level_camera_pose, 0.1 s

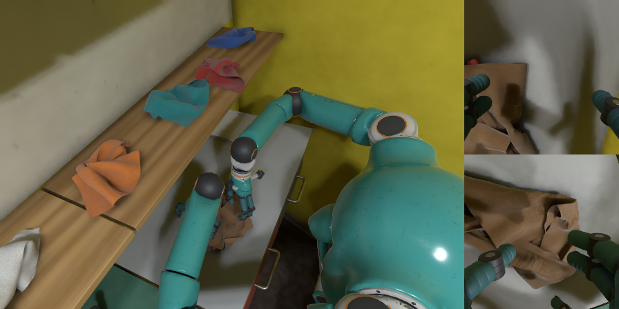R -39 755 501, -13 98 -13, 55 -3 -83, 50, tips 0 -34 145, 12 33 147, -12 33 147. L -168 741 441, -32 94 14, -85 -35 39, 98, tips 0 58 146, 12 -57 147, -12 -57 147. Base. Camera 1659, -5 71 70, 100 7 0
R490689375487598487555497417050t500500500i500500500m500500500 L458685360468594514415465539098t500500500i500500500m500500500 B500500500

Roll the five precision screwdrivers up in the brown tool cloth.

R489688376485598489566502425050t500501500m500499500 L458685360468594514415465539099
